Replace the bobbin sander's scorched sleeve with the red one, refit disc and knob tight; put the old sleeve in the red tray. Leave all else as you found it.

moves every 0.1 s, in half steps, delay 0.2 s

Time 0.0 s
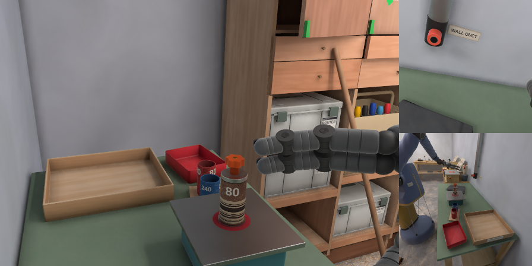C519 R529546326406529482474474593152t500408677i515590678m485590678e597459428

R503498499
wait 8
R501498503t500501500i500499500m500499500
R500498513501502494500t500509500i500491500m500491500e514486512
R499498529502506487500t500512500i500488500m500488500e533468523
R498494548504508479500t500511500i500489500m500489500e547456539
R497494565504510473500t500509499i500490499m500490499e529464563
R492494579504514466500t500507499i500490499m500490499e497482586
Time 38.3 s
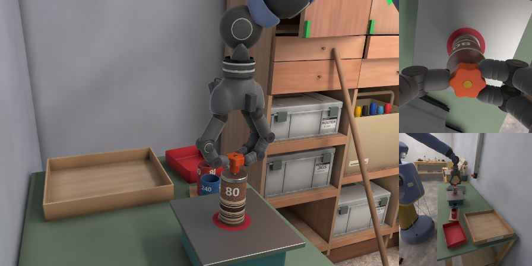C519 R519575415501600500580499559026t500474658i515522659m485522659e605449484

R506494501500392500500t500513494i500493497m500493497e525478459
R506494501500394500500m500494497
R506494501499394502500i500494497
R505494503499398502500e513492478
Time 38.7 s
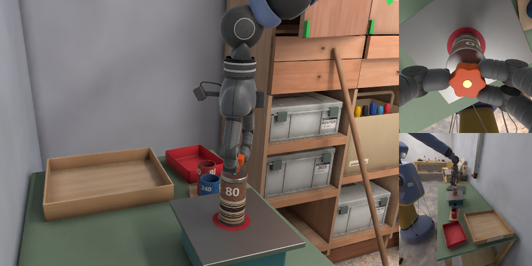C519 R519574415500600500515500599026t500474659i515522659m485522659e611444476

R504494502500402500500e502500492
R504494502500402500500e497502501
R503492504500402500500e496502503
R501492503500428500500t500512494e496502503
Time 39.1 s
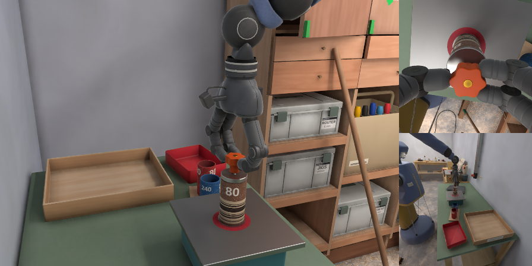C519 R519574415500600500443500582026t500474659i515523659m485523659e615442470

R502494501500466500500
hold
hold
Rt500508496i500495498m500495498e489506513
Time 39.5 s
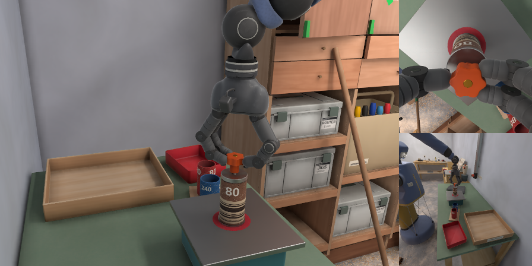C519 R520574415500600501411500545026t500474659i515523659m485523659e615442470

R500496500500504500500t500502499i500498500m500499500
Rt500499500i500501500m500501500e482510522
R500498500500504500500t500498500i500502500m500502500
R500500500500506500500t500497500i500504500m500503500e481514524
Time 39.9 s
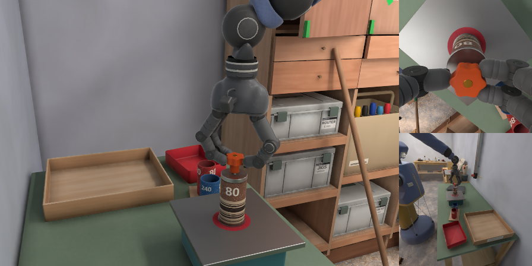C519 R519574415500600500411500545027t500474659i515523660m485523659e614442472

R501500498500512500500t500496500i500505500m500505500e474518534
R501500498500546500500t500494499i500507500m500507500e458532557
R501500498500584500500t500495500
R501500498500604500500t500498500
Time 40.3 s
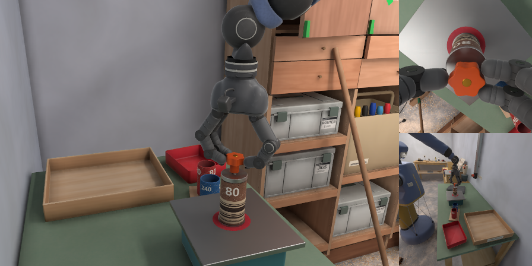C519 R519574415500600500413500550034t500470659i515526660m485526660e611445477

R503496495502606501500
R504496496502604501500
R504496496500604500500
R501500498500606500500e468530529
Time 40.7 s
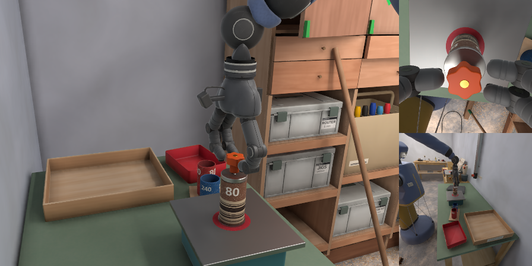C519 R519575415500600500465500594043t500466659i515531660m485531660e603451487

R501498498500606500500
R502498496500606500500
R502496496500604500500e471528522
R501498498500602500500
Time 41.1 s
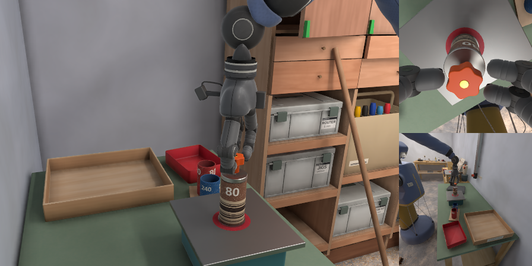C519 R519575415500600500541500591043t500466659i515532660m485532660e597457494

R502498496500600500500
R504500497501600498500e473528513
R504498497501600498500
R502498496502600501500
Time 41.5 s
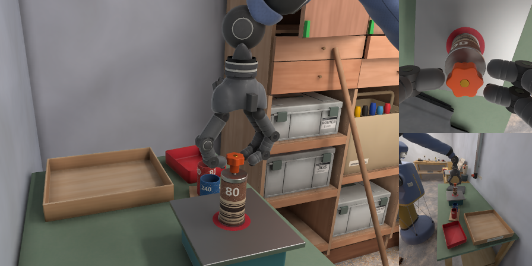C519 R519575415500600499592501538043t500466659i515532660m485532660e591463499

R501496498502602501500e475528514
R501498498500600500500
R504498497500600500500e479526512
R504498497500602500500
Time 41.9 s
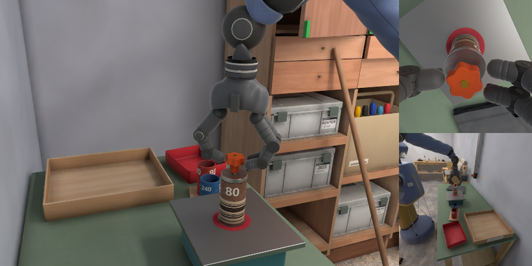C519 R519575415500600500594500465043t500466659i515532660m485532660e587468502

R502496496500602500500e479526510
R501498498500600500500
R501498498500600500500e480526508
R501498498500600500500
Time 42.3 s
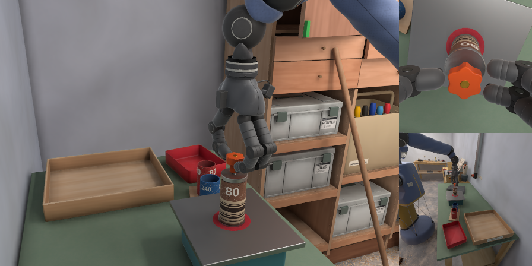C519 R519575415500600500545500411043t500466659i515532660m485532660e583474505

R504498497500600500500e483524507
R504498497500596500500e488516505
R504498497500590500500e504494497
R502498496500592500500e502494496
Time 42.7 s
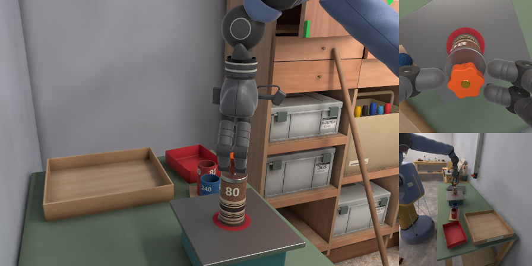C519 R519575415500600500472500404043t500466659i515532660m485532660e579478507

R502496496500598500500
R501498498500598500500e484524510
R500500500500594500500e496510504
R503498499500584500500e508490497
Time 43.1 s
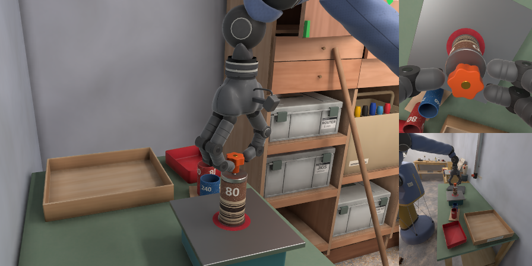C519 R519574415500600500417500444043t500466659i515532660m485532660e579479507

R504494497500552500500
hold
R501500498
hold
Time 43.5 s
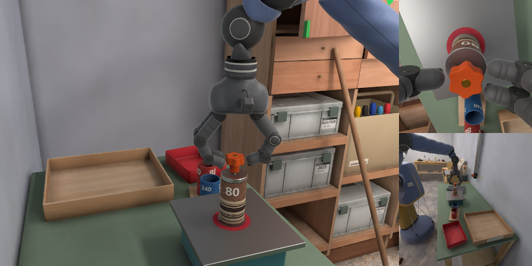C519 R519574415500600500400500498043t500466659i515532660m485532660e579478507

hold
hold
R504496497
R504496497
hold
